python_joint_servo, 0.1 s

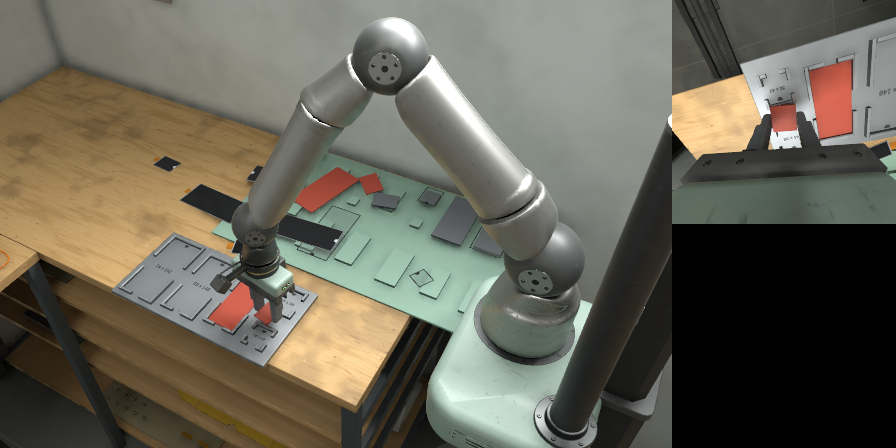R joints -3 37 16 116 -20 30 -45, 477 130 53, 0 -1 -100, 98 -18 0, 35. Torso joints 590. Base. Camera -19 728 990, 36 -63 -69, -87 -49 -1
arm.servo_j([-0.061, 0.646, 0.282, 2.024, -0.356, 0.521, -0.791])
arm.gripper.move(0.035)
torso.move(0.590)
base.move(0.000, 0.000, 0.000)

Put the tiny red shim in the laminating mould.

arm.servo_j([-0.088, 0.672, 0.318, 2.000, -0.398, 0.527, -0.859])
arm.gripper.move(0.031)
